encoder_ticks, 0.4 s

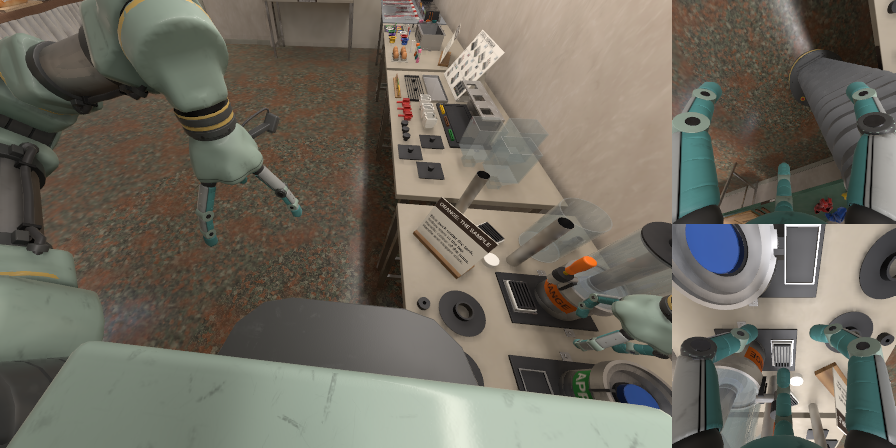R joints 70 104 -92 122 -121 83 115, 241 -527 1005, 0 -1 -100, 50 87 -1, 67, tips 0 -42 147, 36 21 147, -36 20 147. L joints 100 44 -71 132 -115 131 -46, 338 181 1222, 0 0 -100, 0 -100 0, 142, tips 0 82 147, 71 -41 147, -71 -41 147. Torso joints 498. Base. Camera 98 5 1523, 58 6 -81, 10 -100 0
2847,3234,1007,3433,666,2994,3357,67,0,-42,147,36,21,147,-36,20,147,3182,2551,1245,3550,745,3540,1526,142,0,82,147,71,-41,147,-71,-41,147,498,0,0,2048

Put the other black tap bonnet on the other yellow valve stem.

2821,3041,1002,3476,565,3014,3600,67,0,-42,147,36,21,147,-37,20,147,3181,2552,1246,3552,745,3541,1528,142,0,82,147,71,-41,147,-71,-41,147,498,0,0,2048
